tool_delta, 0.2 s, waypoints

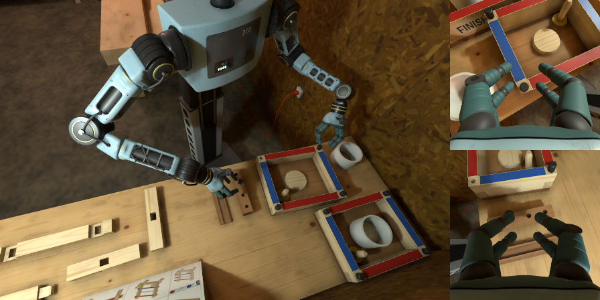R 55 762 282, 68 74 4, 5 1 -100, 30, tips 18 -23 131, 19 23 131, -19 22 131, -19 -22 131. L 478 755 488, -17 76 -63, -97 -2 24, 40, tips 19 28 131, 19 -28 131, -19 -27 131, -19 27 131. Base. Camera 906, 3 86 50, 100 -4 0

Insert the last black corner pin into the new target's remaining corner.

R530469530514498484502t500499500i500501500m500501500r500499500 L500500500500500500502t500502500i500499500m500499500r500502500 B500500500
